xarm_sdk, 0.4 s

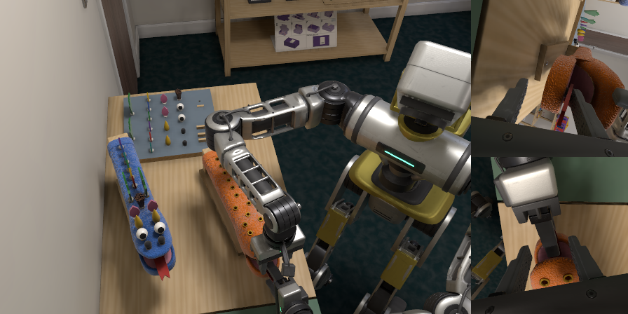R 434 -110 135, 0 0 -100, 88 -47 0, 50. L 429 -120 62, -45 -84 -30, -15 -26 95, 57. Base. Camera 887 134 1107, -51 -41 -76, -63 78 1
right.set_servo_cartesian([433.8, -109.9, 135.3, 179.9, -0.1, 62.1])
right.set_gripper_position(384)
left.set_servo_cartesian([428.6, -119.7, 62.2, 107.5, -0.4, -28.0])
left.set_gripper_position(437)
base.move(0.0, 0.0, 0.0)

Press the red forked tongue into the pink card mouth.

right.set_servo_cartesian([433.9, -109.7, 135.0, 180.0, -0.1, 62.0])
left.set_servo_cartesian([428.6, -119.7, 51.2, 107.7, -0.4, -27.9])
left.set_gripper_position(432)
